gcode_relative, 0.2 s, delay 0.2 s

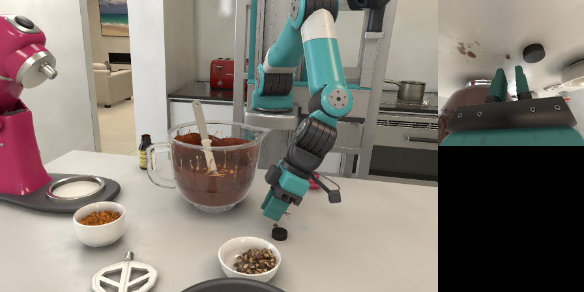R 693 -52 41, 11 -41 -91, 97 24 0, 18. Camera 1377 -13 418, -92 -22 -32, -23 97 1

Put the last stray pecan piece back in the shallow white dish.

G91 G1 X0.0 Y-0.2 Z-7.7 A0.0 B0.0 C0.0 S13.3
